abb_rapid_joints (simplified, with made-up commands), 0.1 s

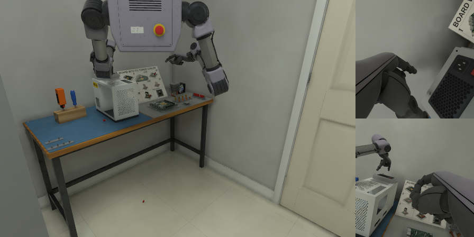R joints -7 21 136 62 -65 -6, 418 -141 1110, 13 60 -79, 75 46 47, 0, tips 33 78 95, 26 110 121, 5 40 64, -11 38 58, -27 36 55. L joints 32 6 85 -17 -82 9, 617 391 1074, -5 25 -97, -95 -31 -3, 68, tips 15 11 123, 25 -100 126, 5 -43 74, -11 -40 66, -27 -38 59. Torso joints 581. Base. Camera -1043 -34 1353, 92 -9 -38, -10 -100 1
T_ROB_R: MoveAbsJ [-7.0,21.1,136.2,62.3,-65.2,-6.2], v10, fine, tool0;
T_ROB_R: g_MoveTo 0.0;
T_ROB_R: Set_thumb [32.6,78.2,94.8];
T_ROB_R: Set_index [26.4,109.9,121.2];
T_ROB_R: Set_middle [5.0,40.1,63.8];
T_ROB_R: Set_ring [-11.3,37.8,58.4];
T_ROB_R: Set_little [-26.8,36.1,54.7];
T_ROB_L: MoveAbsJ [31.6,6.2,85.4,-16.6,-82.1,8.7], v10, fine, tool0;
T_ROB_L: g_MoveTo 67.6;
T_ROB_L: Set_thumb [15.0,11.1,123.3];
T_ROB_L: Set_index [25.3,-99.6,126.3];
T_ROB_L: Set_middle [5.0,-43.5,74.2];
T_ROB_L: Set_ring [-11.3,-40.3,66.1];
T_ROB_L: Set_little [-27.1,-37.9,59.3];
Set_torso [581.4];
Set_base [0.0,0.0,0.0];

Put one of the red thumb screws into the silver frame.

T_ROB_R: MoveAbsJ [-7.1,21.1,136.3,62.3,-65.2,-6.1], v10, fine, tool0;
T_ROB_R: Set_thumb [32.8,78.2,94.8];
T_ROB_R: Set_index [26.0,110.0,121.1];
T_ROB_R: Set_middle [5.0,40.2,64.0];
T_ROB_R: Set_ring [-11.1,37.9,58.3];
T_ROB_R: Set_little [-26.6,35.4,55.3];
T_ROB_L: MoveAbsJ [28.6,9.0,95.1,-9.5,-89.4,10.5], v400, fine, tool0;
T_ROB_L: g_MoveTo 54.6;
T_ROB_L: Set_thumb [15.0,0.3,124.4];
T_ROB_L: Set_index [24.4,-91.9,125.7];
T_ROB_L: Set_middle [5.0,-43.5,74.3];
T_ROB_L: Set_ring [-11.4,-40.3,66.2];
T_ROB_L: Set_little [-27.1,-37.9,58.8];
Set_base [0.1,-0.2,0.0];
